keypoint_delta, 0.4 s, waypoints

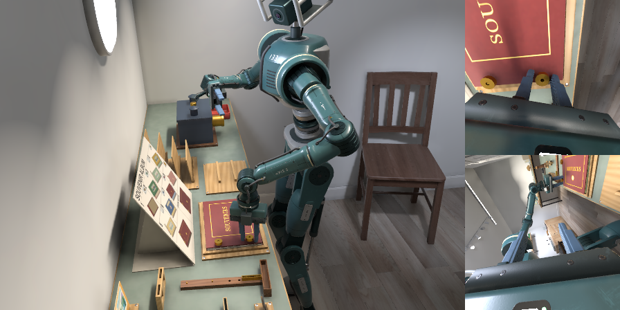R -74 628 1678, 28 16 -95, -3 99 16, 60. L 14 877 1142, 0 100 1, 98 0 -22, 32. Base. Camera 909, -2 45 89, 100 5 0

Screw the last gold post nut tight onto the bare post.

R500500500 L500500499490499546511499457 B500500500
